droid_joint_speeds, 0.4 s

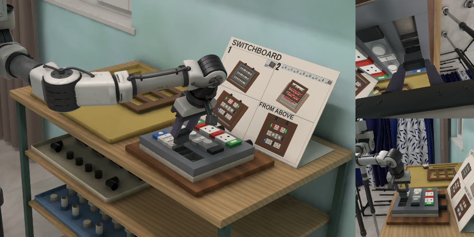R joints 98 87 -82 71 109 -105 -108, 533 -464 123, 5 44 -90, -99 10 -1, 43. Torso joints 642. Base. Camera -545 -1455 818, 66 62 -41, 70 -71 5

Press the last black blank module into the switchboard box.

[0.00, -0.07, -0.03, 0.02, -0.06, 0.05, -0.01, 0.70, 0.000, 0.000, 0.000, 0.000]
